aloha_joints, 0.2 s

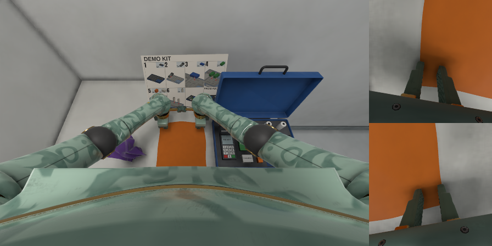R joints 37 -1 -53 41 52 -81 -31, 441 -78 13, 0 -1 -100, 100 -1 0, 24. L joints 36 4 -54 46 54 -82 -32, 440 104 13, 0 1 -100, -100 0 0, 22. Torso joints 517. Base. Head 0 63. Camera 83 0 734, 45 0 -89, 0 -100 0
[0.621, 0.068, -0.939, 0.809, 0.949, -1.423, -0.550, 0.20, 0.639, -0.016, -0.919, 0.719, 0.900, -1.405, -0.544, 0.22, 0.517, 0.000, 0.000, 0.000, -0.001, 1.100]

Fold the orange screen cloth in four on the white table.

[0.628, 0.057, -0.939, 0.777, 0.953, -1.411, -0.567, 0.23, 0.643, -0.024, -0.921, 0.694, 0.900, -1.389, -0.558, 0.22, 0.516, 0.000, 0.000, 0.000, -0.002, 1.100]
